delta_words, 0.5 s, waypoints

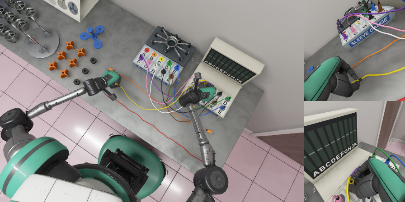R 273 977 306, 7 78 62, 98 5 -18, 3, tips 15 33 125, 16 56 126, 7 45 63, -10 43 56, -22 41 51. L -189 1035 323, 4 100 -3, -54 0 -84, 0, tips 16 -38 123, 16 -57 124, 7 -44 66, -10 -41 59, -21 -40 54. Base. Camera 1877, 0 98 22, 100 0 0

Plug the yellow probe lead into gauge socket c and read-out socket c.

R down 2 tipaway 0 close 3t501514496i502486495m500500500r500500500l500500500 L down 5 tipaway 0 open 4t500505500i500495501m500500500r500500500l500500500 B500500500
